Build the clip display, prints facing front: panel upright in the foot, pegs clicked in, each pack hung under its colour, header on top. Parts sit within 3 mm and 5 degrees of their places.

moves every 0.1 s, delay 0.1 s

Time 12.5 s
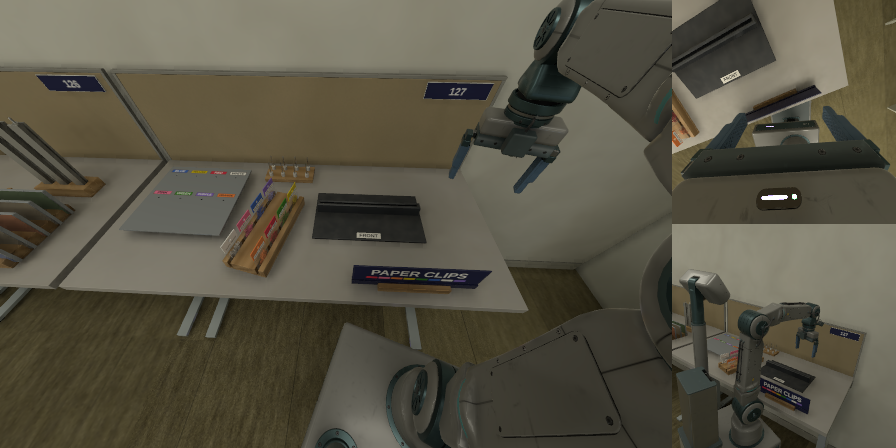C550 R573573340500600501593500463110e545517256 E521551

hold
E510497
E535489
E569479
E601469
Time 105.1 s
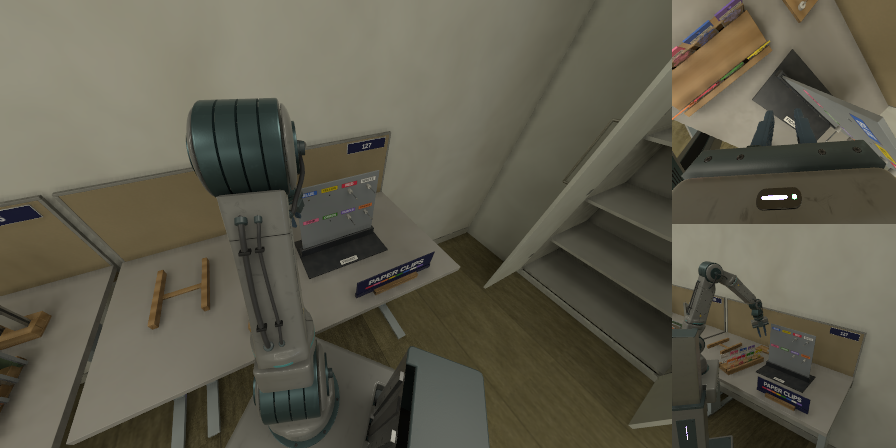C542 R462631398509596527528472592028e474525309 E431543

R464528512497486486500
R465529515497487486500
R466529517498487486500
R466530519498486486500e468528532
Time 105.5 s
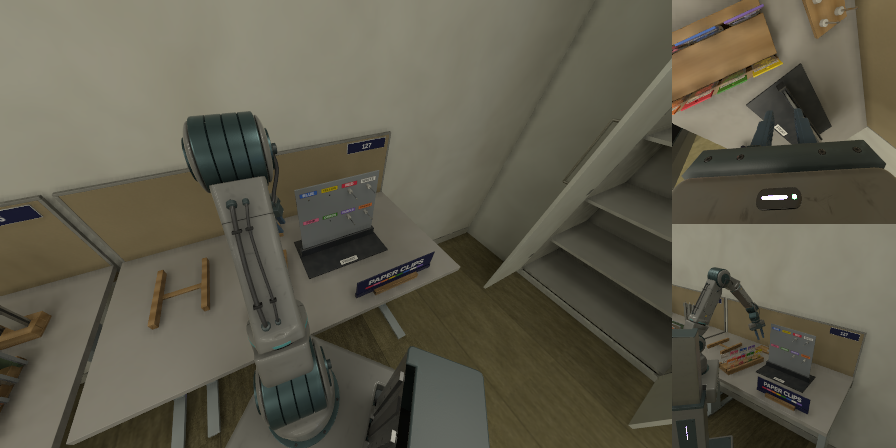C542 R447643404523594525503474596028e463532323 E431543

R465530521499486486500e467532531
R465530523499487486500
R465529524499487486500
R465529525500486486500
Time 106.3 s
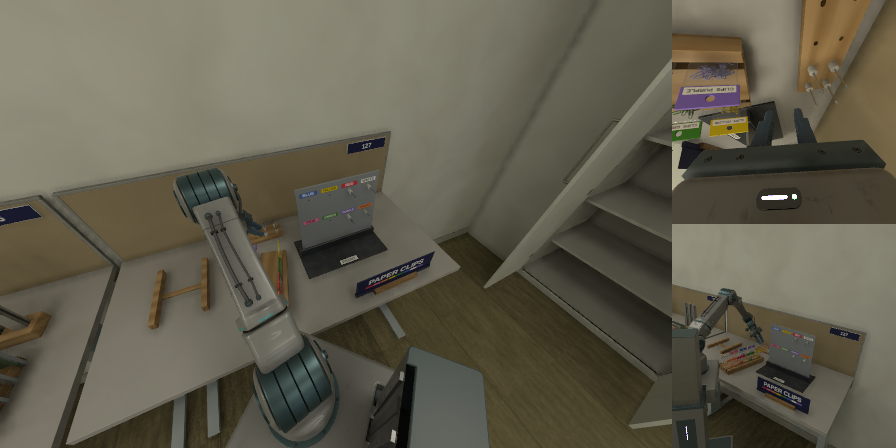C542 R418668424549580536457486589028e432565346 E431543

R476522523500488486500
R482519520500489487500
R491513515500491490500
R497508509500494494500
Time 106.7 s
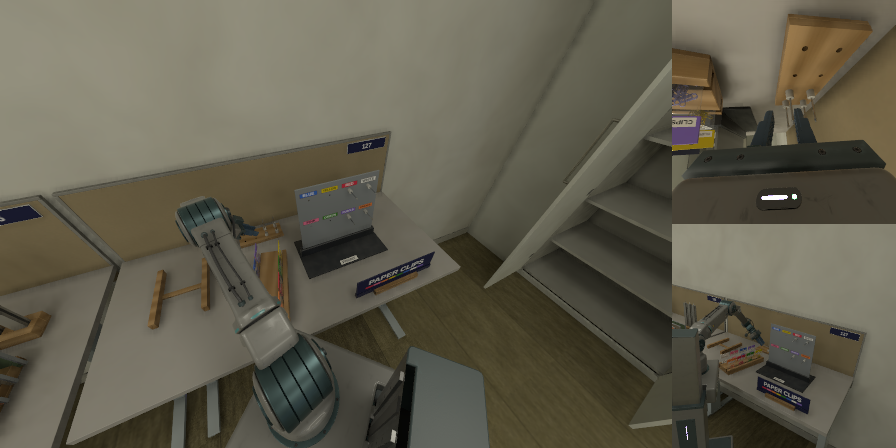C542 R409677433557569544441498581028e421586349 E431543

R501502504500497497500
R502501501
R500500500
hold
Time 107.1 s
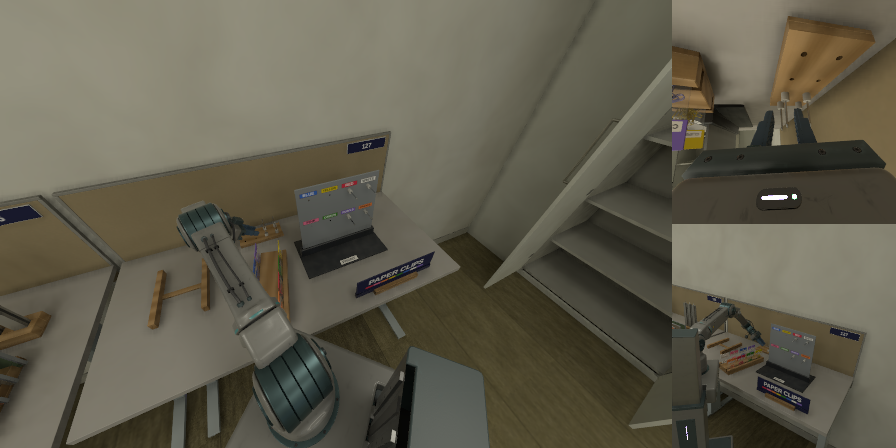C542 R409679435558567546438501578028e420591350 E431543

hold
hold
R504504503500500500497
R507509507
R512514512500500500497
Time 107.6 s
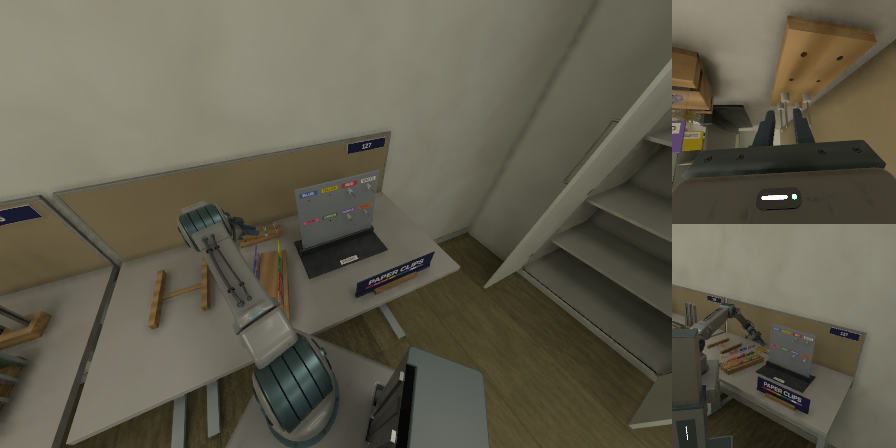C542 R409679436558567546438500578025e420591350 E431543

R514517514
R514517512
R510513510
R508509507
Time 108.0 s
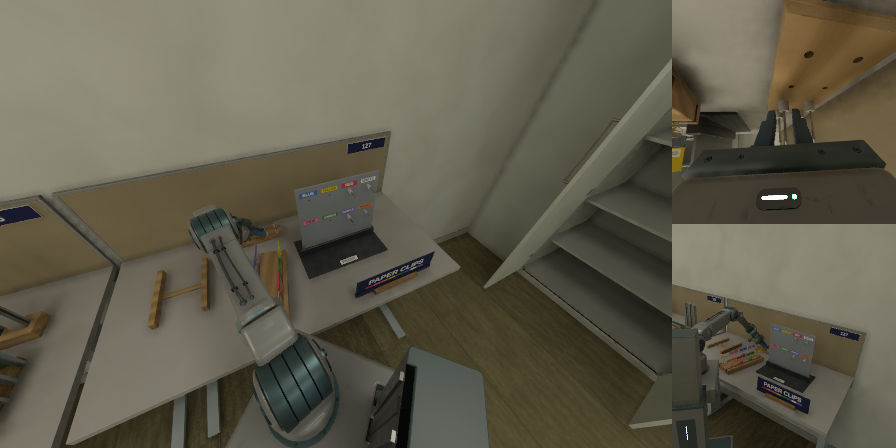C542 R415686441558567546438500578022e422597353 E431543

R506506504
R503503502
hold
hold
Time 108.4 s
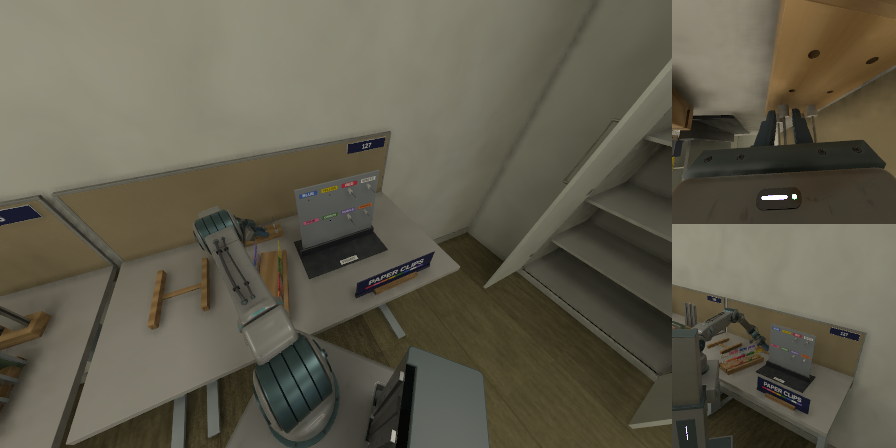C542 R417689443558567546438500578022e423600355 E431543

R500500500501500500497
R500500500501500500496
R500500499500500500500
R500499500500500500497
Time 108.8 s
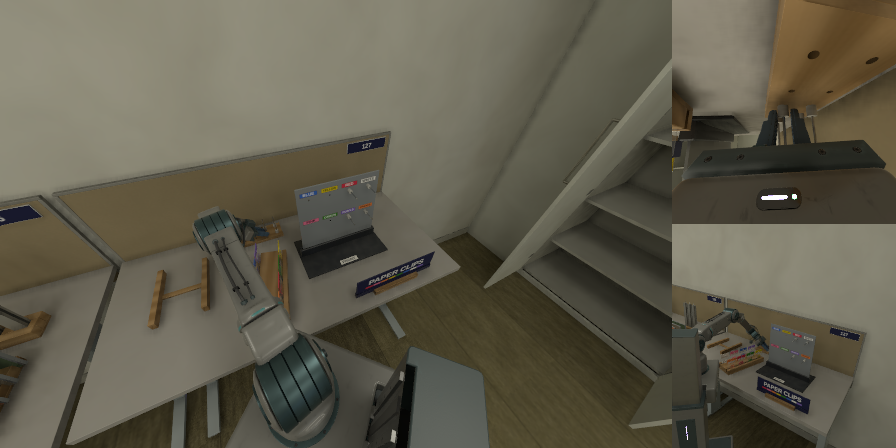C542 R417689443558567546438500578018e423600354 E431543

hold
R500500500500500500497
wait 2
R500499500500500500496
R500496500500500500509
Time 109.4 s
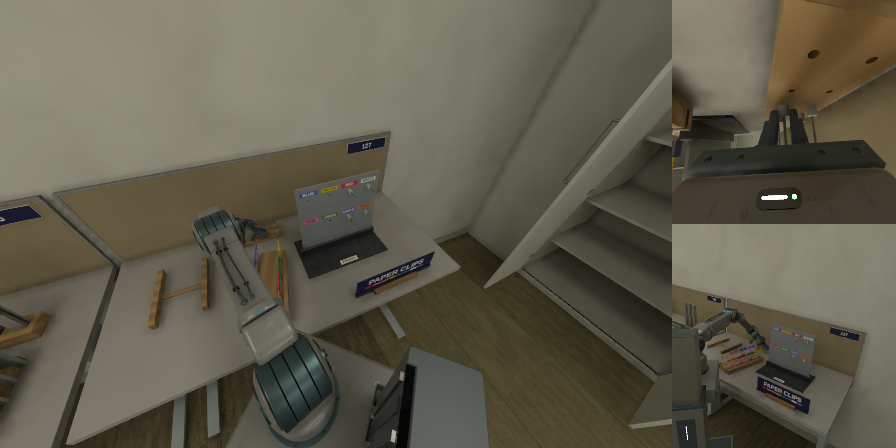C542 R417689443558567546438500578015e423600354 E431543

R500493500
R500491500
R500492500
R500494500
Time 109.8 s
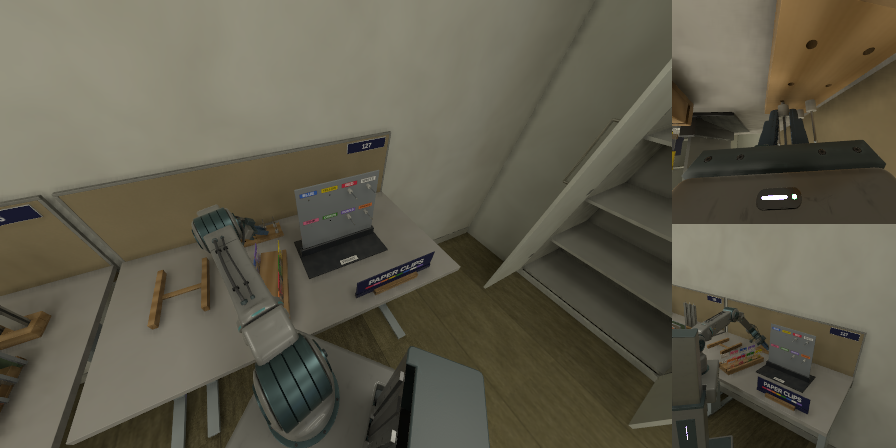C542 R417686443558567546438500578015e423598354 E431543

hold
hold
hold
R501491498500502502490
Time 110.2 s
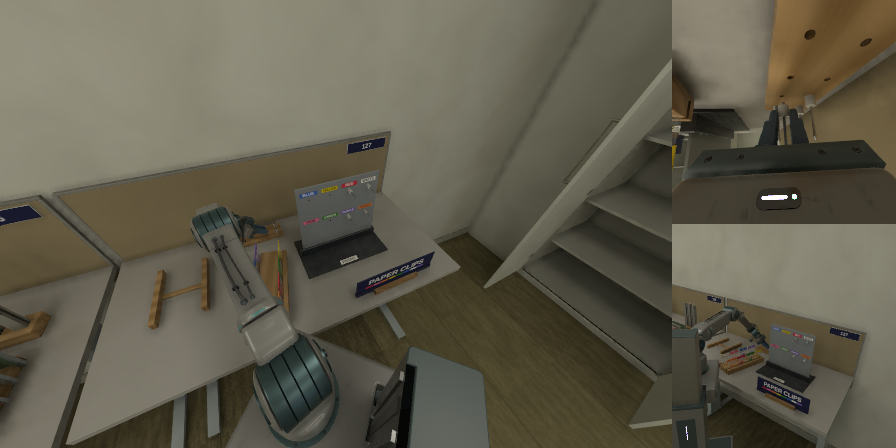C542 R417685443558567546438500578015e423597354 E431543

R502481495500504504500
R507472488501508508500
R512468480501512512500
R517465473501514514500
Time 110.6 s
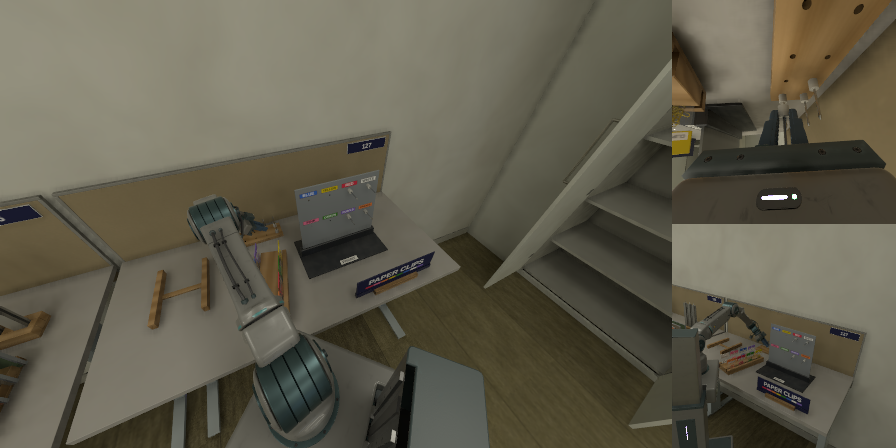C542 R419676439556571543445494583014e425588353 E431543

R520465469500515514500e528445489
R521466467500515514500
R523466467500515514500
R524467466501515515500
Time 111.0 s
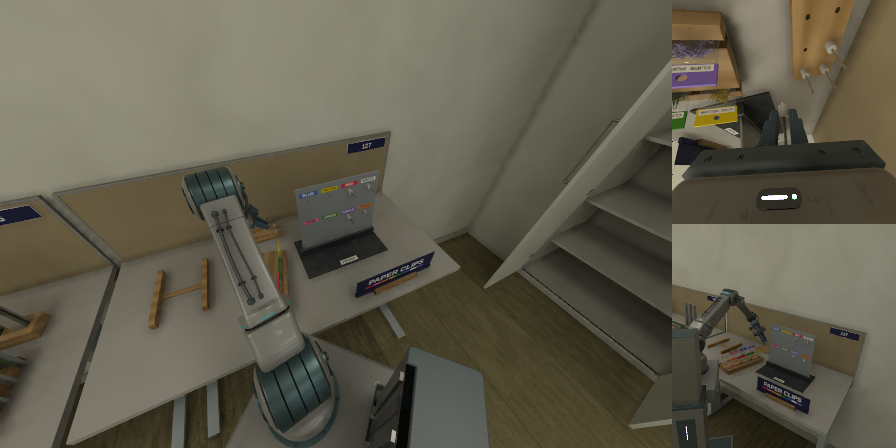C542 R427662426548581533466483592014e435565347 E431543

R524468466501514515500
R525469467501514515500
R525470468500514515500
R525471469500514515500
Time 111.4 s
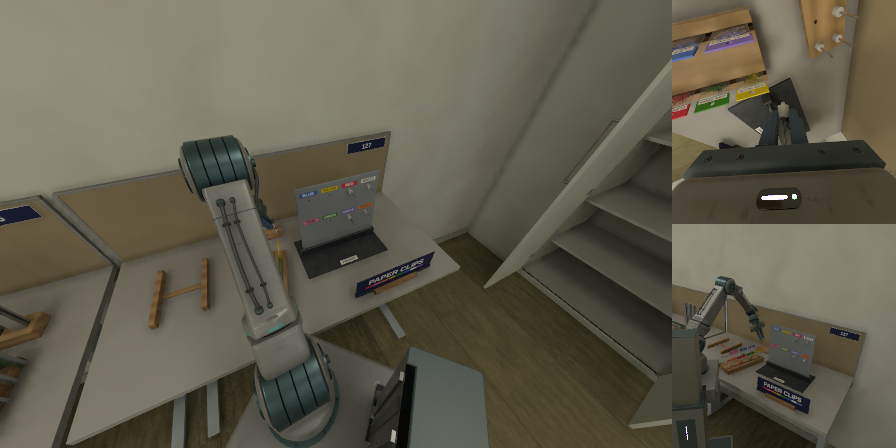C542 R436650414537589527487476596014e449545336 E431543

R526472470501514515500
R527474472501514515500
R527476474501513515500
R527479477501513516500
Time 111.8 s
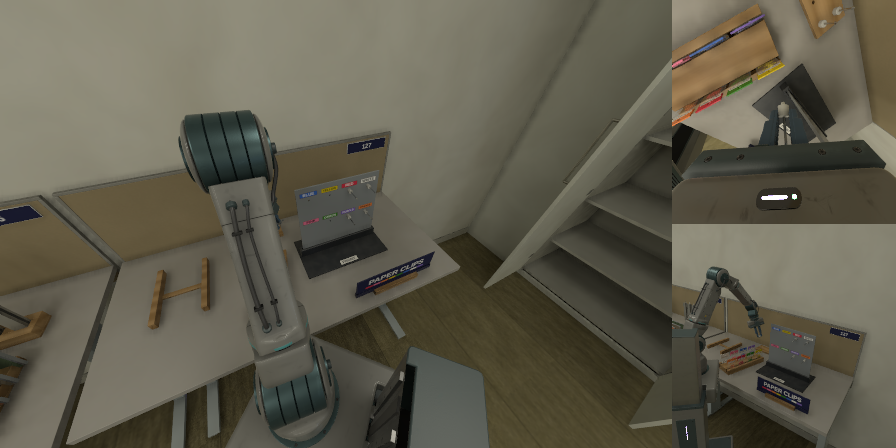C542 R448637400520595523515474595014e463531322 E431543

R527482479501513516500
R528485483501513516500
R529489486501512516500
R530493489501512516500
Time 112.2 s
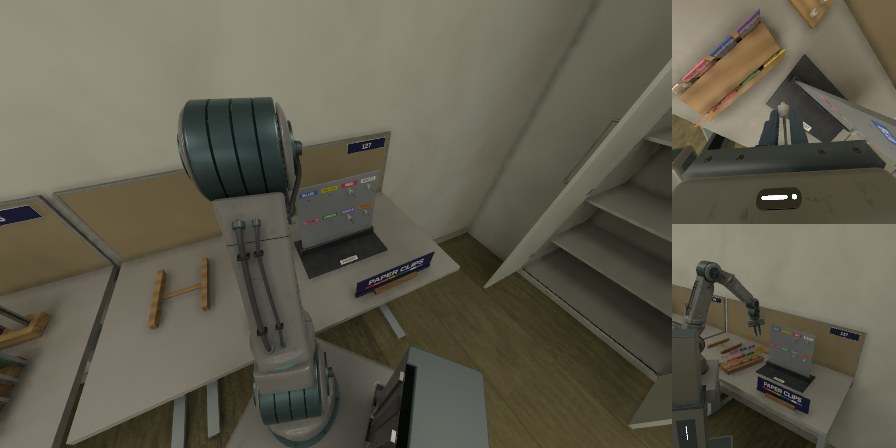C542 R458630392504597523536477591014e474524308 E431543

R530496492502513515500
R529501496502513515500
R529506501501513516500
R530511506501513516500
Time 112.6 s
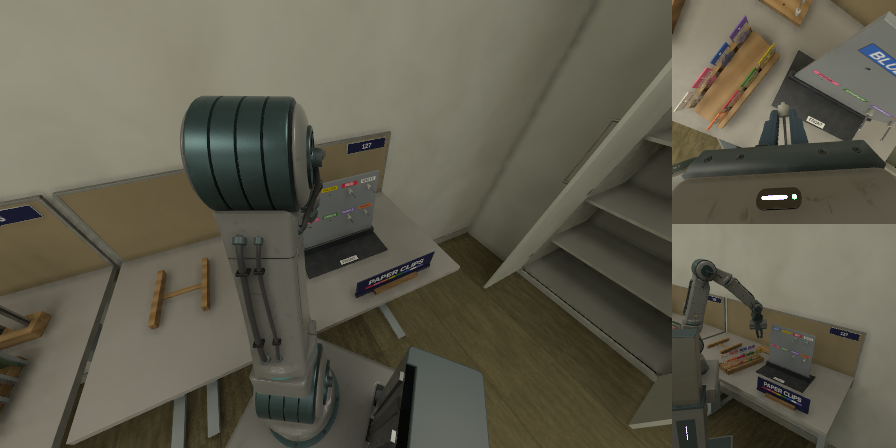C542 R472628388485595527558487580014e480522300 E431543

R531516510502513516500
R530522514502513515500
R529526518502513515500
R527529523503514515500
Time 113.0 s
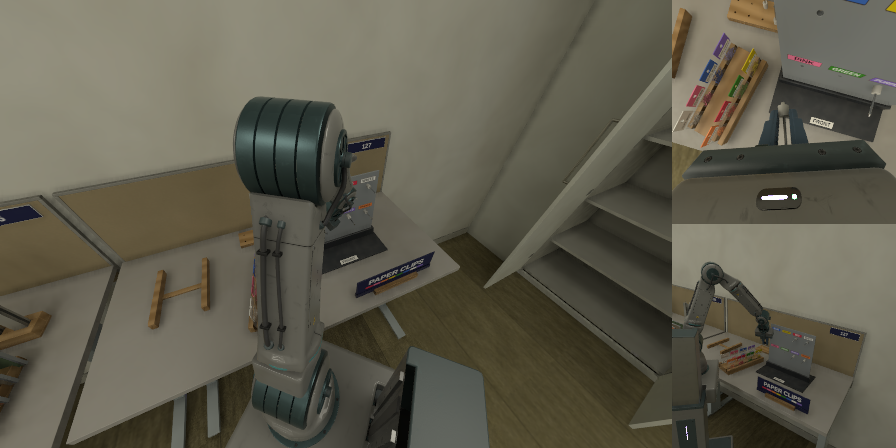C542 R486636393470589534574500567014e487524307 E431543

R526532526503515515500e539522534
R523533529503515514500e542527534
R519532531503514514500
R512527530503513513500
